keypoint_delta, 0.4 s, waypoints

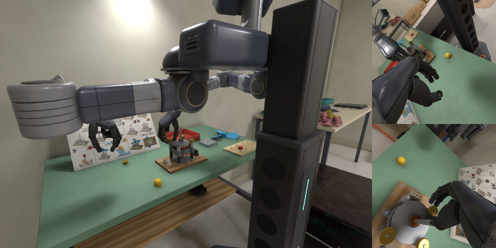R -78 276 768, 6 99 10, -85 10 -51, 27, tips 15 26 125, 24 67 125, 6 68 125, -10 40 66, -22 39 60. L -286 235 576, 0 100 0, -96 0 -28, 26, tips 15 -26 124, 24 -68 125, 6 -68 125, -10 -40 66, -22 -39 59. Base. Camera 388, 0 26 97, 100 2 0

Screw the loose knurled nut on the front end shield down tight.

R499499501488502491515499509t500506500i500490501m500489500r500500500l500500500 L500500500496500499504500501t500500500i500500500m500500500r500500500l500500500
